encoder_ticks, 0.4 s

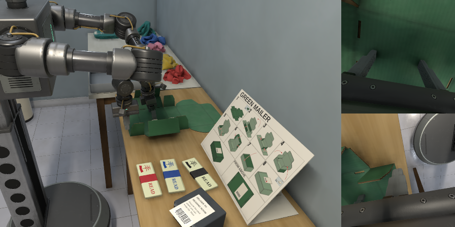R joints 88 14 -113 119 -69 -17 102, 396 -102 855, 5 3 -100, -100 -1 -5, 0. L joints 86 0 -119 81 -60 -10 -7, 542 37 816, 18 0 -98, 2 -100 0, 90. Torso joints 766. Base. Camera 297 -1086 1529, 25 82 -52, 96 -26 5
3044,2203,758,3399,1268,1858,3214,0,3028,2050,697,2973,1368,1937,1968,90,766,0,0,2048

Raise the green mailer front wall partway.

3047,2212,759,3394,1271,1865,3197,0,3019,2048,692,2962,1377,1936,1960,90,765,0,0,2048
